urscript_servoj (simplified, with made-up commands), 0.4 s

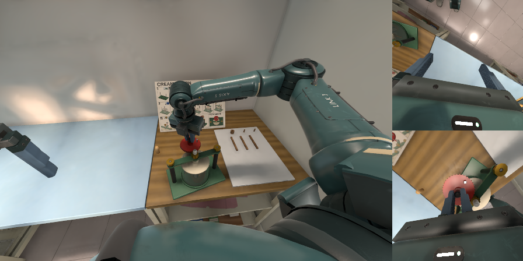R joints 99 38 -102 109 -96 88 119, 456 -168 1045, 15 -16 -98, -75 -66 -1, 14. L joints 114 57 -84 122 -65 104 -111, 336 214 1201, 0 0 -100, 0 100 0, 110. Torso joints 474. Base. Camera 104 -35 1411, 69 -31 -65, -42 -91 0
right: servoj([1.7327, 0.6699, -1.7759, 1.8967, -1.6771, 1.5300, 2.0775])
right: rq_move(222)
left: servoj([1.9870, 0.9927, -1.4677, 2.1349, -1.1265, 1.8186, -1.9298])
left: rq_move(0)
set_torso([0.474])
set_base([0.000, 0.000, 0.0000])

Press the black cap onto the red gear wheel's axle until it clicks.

right: servoj([1.7083, 0.6702, -1.7902, 1.8856, -1.6940, 1.5072, 2.0696])
right: rq_move(254)
left: servoj([1.9859, 0.9857, -1.4692, 2.1227, -1.1275, 1.8212, -1.9344])
set_torso([0.473])
set_base([0.000, 0.000, 0.0002])
